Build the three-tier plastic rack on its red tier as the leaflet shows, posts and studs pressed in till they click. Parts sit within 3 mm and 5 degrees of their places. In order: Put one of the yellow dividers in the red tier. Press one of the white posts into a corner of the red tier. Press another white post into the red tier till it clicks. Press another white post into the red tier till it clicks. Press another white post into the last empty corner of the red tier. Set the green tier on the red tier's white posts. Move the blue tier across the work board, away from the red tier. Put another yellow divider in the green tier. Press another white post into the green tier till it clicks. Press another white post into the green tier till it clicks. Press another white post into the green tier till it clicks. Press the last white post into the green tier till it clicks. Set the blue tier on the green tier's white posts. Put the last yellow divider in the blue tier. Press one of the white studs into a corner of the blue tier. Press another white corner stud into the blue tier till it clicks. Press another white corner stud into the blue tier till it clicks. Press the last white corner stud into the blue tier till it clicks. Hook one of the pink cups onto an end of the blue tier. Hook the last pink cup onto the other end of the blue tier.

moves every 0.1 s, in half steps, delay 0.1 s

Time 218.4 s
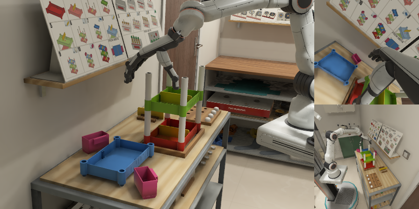C518 R496588577499600502407499538136t521471667i530663668m506663669r482664664l460661636e627508596

R457586465
R455588466
R455586466499500503500
R454588467499502503500
R454588467
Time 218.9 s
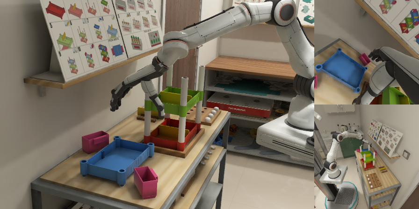C518 R483613566501600501408500539136t521470667i530663668m506663669r482664664l460661636e609519589

R457586470
R457582470497500503500
R463570476
R474556485
R487540494
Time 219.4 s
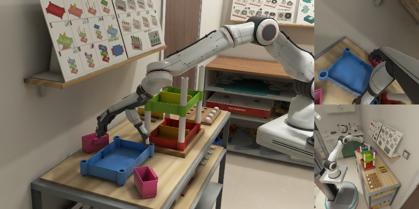C518 R471636558501600501408501540136t521470667i530663668m506663669r482664664l460661636e594536582

R496526499
R501510502
R501500502
hold
hold
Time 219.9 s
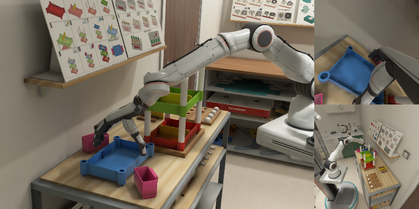C518 R468643556500600500408500540136t521470667i530663668m506663669r482664664l460661636e592540581

hold
R502506499
R500514500499502503500
R500526500
R502530499
R502526499
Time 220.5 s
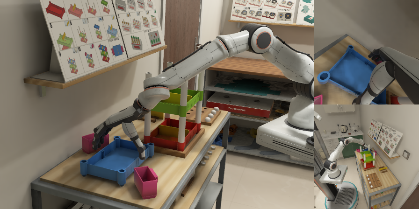C518 R468647556499600500409499540136t521470667i530663668m506663669r482664664l460661636e591542581

R502514499
hold
hold
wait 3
Rt500505503i500495503m500495503r500494504l500497503
hold
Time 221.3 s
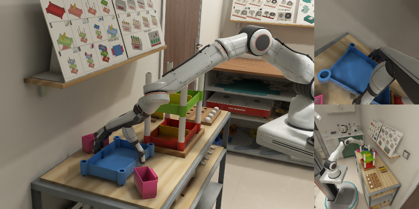C518 R468650556499600500409499540136t521470667i530663668m506663669r482664664l460661636e590544580

Ri500495504m500495504r500494504l500496503
Ri500496503m500496503r500494503l500495504
Ri500495503m500495503r500494503l500495503
Ri500493504m500495503r500495503l500495503
Rt500504503i500498502m500495503r500496503l500495503
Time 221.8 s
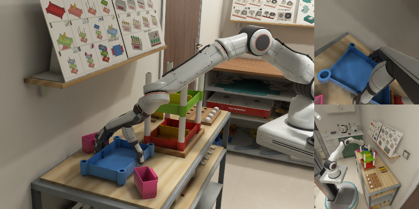C518 R468650556499600500409499540136t521476670i530656673m506655675r482655670l460654641e590544580

Ri500500499m500495503r500496502l500495504
R503500501t500500499m500495502r500494501
Rm500494500r500494500l500497502
Rt500500499i500500499m500495500r500495500l500497502
Rm500496500r500501500
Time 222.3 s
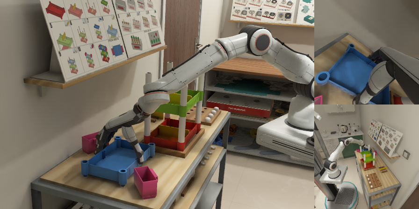C518 R468650556498600500409498540136t521474669i530653675m506647678r482647673l460647646e590544580

Rt500506502i500494502m500500501r500499500l500496502
Rt500508502i500494502
Rr500499500
Rt500507502i500494502m500499500r500498500
R504494501t500508503m500498500
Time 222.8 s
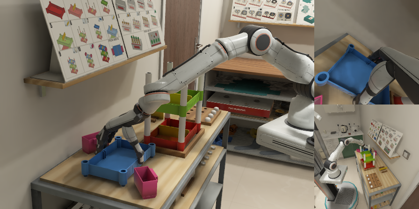C518 R468650556497600500409498540136t522475669i530651676m506647679r482646672l460642648e590543580

R504480501
R509456501t499509503i500493503m500498500r500497501
R517430501
R526410502t498509502i500494502m500496500
R532400502
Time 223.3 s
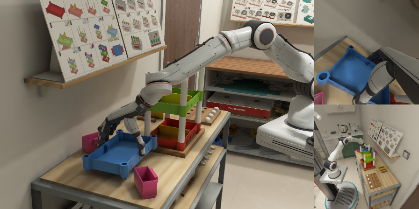C518 R470640556498600499409498540136t523477671i530650676m506648678r482647672l460642648e593538581

R535396503t497510502i500492503m500494501
R535394503
R534396502t497511502i500490503m500493500r501494501
R534394502
R532394502t497513502m501493500
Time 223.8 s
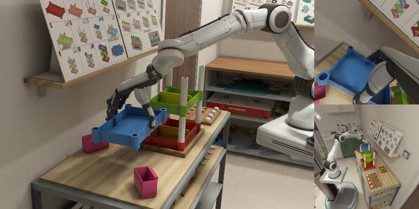C518 R479612557498600499409498540136t522478671i530650676m505647678r482647672l460642648e605524585

R528394503t497514503i500490503m501493501
R526392502501498497500
R522392503t497516503i500489503m500492501r500493502
R517392507501500497500
R511392515t497518504i499488504m500492501
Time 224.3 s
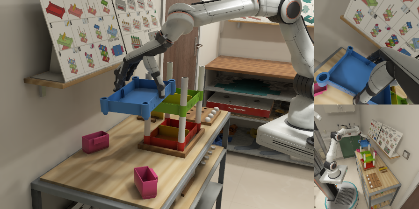C518 R486584558498600500408498540136t522478671i530649676m506647678r482647672l460642648e615516588

R513410534
R521430558
R532452580
R543472589
R550482591
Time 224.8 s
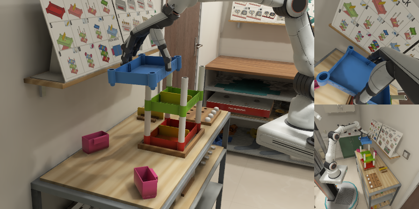C518 R492565572499600500408499540136t522478672i530649677m506647678r482647673l460642648e622510593

R555488592
R557490591t496518503m501490501r501494501
R559492590
R561494590
R561498590501500497500
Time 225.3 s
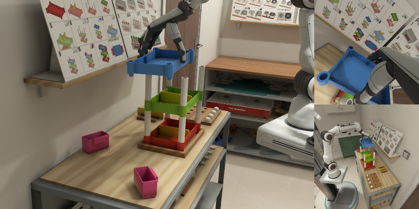C518 R507563597498600500408499540136t522479672i530650676m506648678r482648672l460642648e641503603

R557498585
R552500578
R546504563t496516503i500487504r501492502
R535508550
R522510531
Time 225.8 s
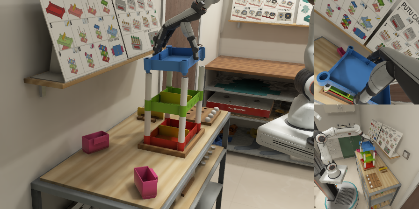C518 R521564617499600500408499540136t521479672i530650676m506648678r482648672l460642648e657500606

R511514513
R505512503
R503506501
hold
R503500501
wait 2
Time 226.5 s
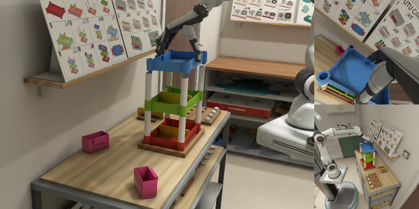C518 R523567620499600500408499540136t521479672i530650676m506647678r482647673l460642648e659500606

R501494502501500504500
R496492501503500510500t496515503i500488504m500489501r501493502
hold
R503498501
R503502501
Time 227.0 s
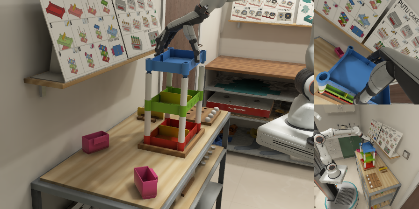C518 R522567620495600501408495540136t521478672i530649677m506647678r483647673l460642648e661500606

R503504501t497515503m500490501r500494501
R503506501
R504508501
R504510501
R503510501
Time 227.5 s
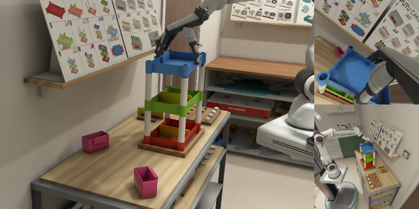C518 R522569620495600501408495540136t521478672i530649677m506647679r482647673l460642648e661500606

R503510501
R503510501
R503506501
hold
R503504501
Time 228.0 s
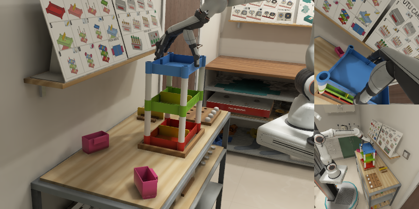C518 R522571620494600501408494540136t521478672i530650677m506647679r482647673l460642648e661500606

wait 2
Rt499507502i500495502m500495501r500497501
Rt500499500i500501500m500499500r500499500
R503502501m500501500r500501500l500501499
Rt500499499i500502499m500502499r500502500l500502499
Rt500499499i500503499m500503499r500503499l500503498
R503498501t500498498i500506498m500503498r500503499l500504498
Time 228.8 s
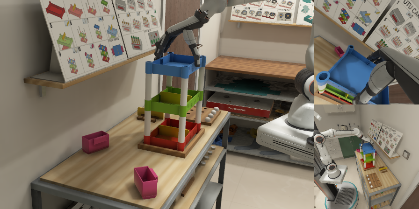C518 R522571620494600501408494540136t521475670i530651676m506649678r482649673l460644647e661500606

R503486501t500493495i500514491m500512493r500513492l500511493
R503468501t501492495i500514491m500512492r500513492l500513491
R503448501t497497497i500511493m500510494l500511492
R503436501t500501500i500501498l500506496
R503446501i500497501
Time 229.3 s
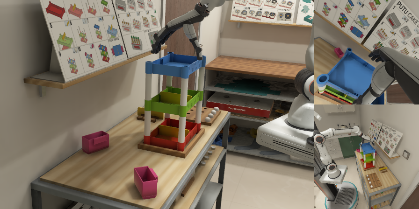C518 R522563620494600501408494540136t520468666i530667667m506662670r482663664l460658638e661500606

R502464499t501501501l500501499
R502482499
hold
hold
hold
hold
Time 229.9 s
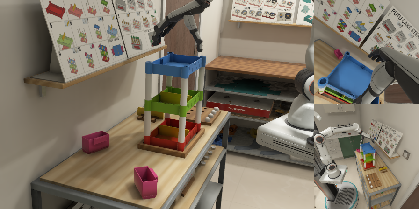C518 R522557620495600501408495540136t521470667i530663668m506663670r482664664l461656640e661500606

Rl499504497
Rt500502501i501498502m500499500r500498500
Rt500506504i502494505m501496502r499473503l499496503
Rt500510507i503486508m502491506r501418487l503451513
Rt501513507i503485507m503489507r503401447l509406488
Ri502491504m502490506r504432432l509410446
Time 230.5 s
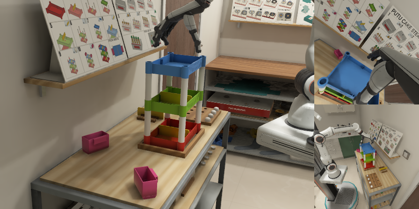C518 R522557620495600501408495540136t521477672i532653675m507657674r482603662l463626652e661500606

Rt500505502i501498501r502476447l505451438
Ri500501500l501492461
Rl501500491
Rr501500497l501500497
R504498505t500503501i500493501m500497500l501500496
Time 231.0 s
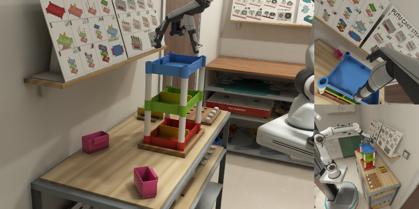C518 R522557620495600501408495540136t521484675i534649677m509649678r485557596l469555589e661500606

R511498513500496500500t500508501i500488501m500492500l501501496
R519496527502490499500t500511501i500485501m500488500
R533496550504482499500t500511500i500488500m500488500
R546496571506476498500t500511500i500488500m500488500
R552496582506474498500t500512500i500489500m500488500
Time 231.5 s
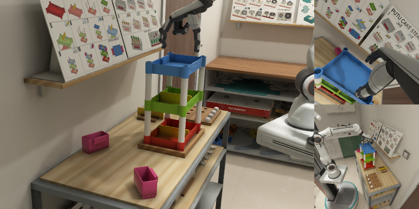C518 R527557628496600503405495530114t521497676i534630678m509635678r486557594l470555585e664500606

R554500588505472496500t500513500i500488500m500488500
R552504590507470496500t500512500i500488500m500488500
R550510591510470497500t500511500i500488500m500488500
R548516592510468499500t500511500i500488500m500488500
R542526590510468499500t500510500i500488500m500488500
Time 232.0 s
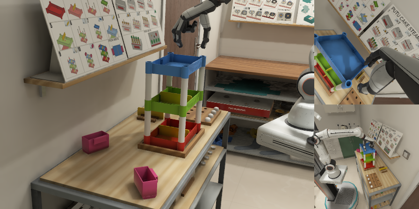C518 R541558652496599509400496502076t521516677i534611678m509616678r486557594l470555585e668500603

R530542587511468496500t500510500i500488500m500488500
R516556577511468496500t500510500i500488500m500488500
R499570563510468499500t500510500i500488500m500488500
R486580555511466501500t500510500i500488500m500488500
R472586543511466501500t500510500i500494500m500488500
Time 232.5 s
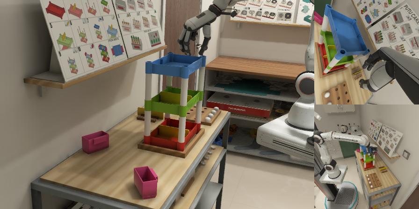C518 R545573673493598517404498471041t521531677i534592678m509596678r486557594l470555585e659500608

R464588533509468501500t500511500i500496500m500495500
R458590526509468501500t500511500i500498500m500495500
R455588523508468504500t501503499i500496499m500497499r500500499l500500499
R453586517508468504500t501512496i499492497m500490497r499500497l500501497
R452588515508466504500t500502500i500501500m500499500r499500500l500500499
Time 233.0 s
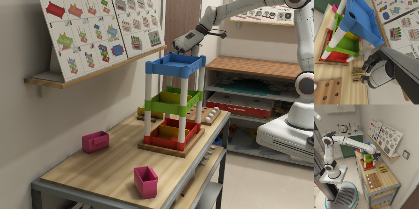C518 R534597682486597521418500442019t522545676i534584678m509586678r486557593l470555585e642504624

R450586514506466504500t500509499i499498500m500497499r500500499l500500499
R447586513506468504500t501515496i499494498m500495497r500501496l501501497
R449584512504468507500t500497501i500501501m500502501r500500501l501500501
R451584510504468507500t499492502i501505501m500505502
R451582510504470505500r500500503l500500502
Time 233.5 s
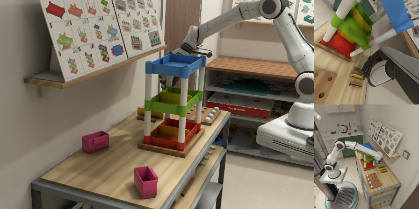C518 R519621686477595520441502420005t522555674i533581677m509582676r486557591l470556583e623516640

R452578509504472505500r500500501l500500501
R462566506504476505500
R474554504504482505500
R488536502
R496524501501498502500
